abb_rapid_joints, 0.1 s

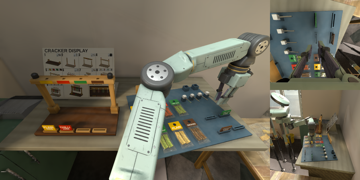R joints 29 113 89 65 69 101 3, 490 -546 140, -1 0 -100, -99 16 0, 19. Torso joints 607. Base. Head -20 36. Camera 238 -30 493, 76 -28 -59, -34 -94 0
MoveAbsJ [29.4,112.9,88.5,64.8,69.3,100.8,2.6], vmax, fine, tool0;
g_MoveTo 19.0;
Set_torso [607.3];
Set_base [0.0,0.0,0.0];
Set_head [-20.0,36.0];

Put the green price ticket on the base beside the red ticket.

MoveAbsJ [39.7,110.9,92.0,51.7,72.3,100.9,5.5], vmax, fine, tool0;
Set_base [0.1,0.1,0.0];
Set_head [-20.1,36.0];
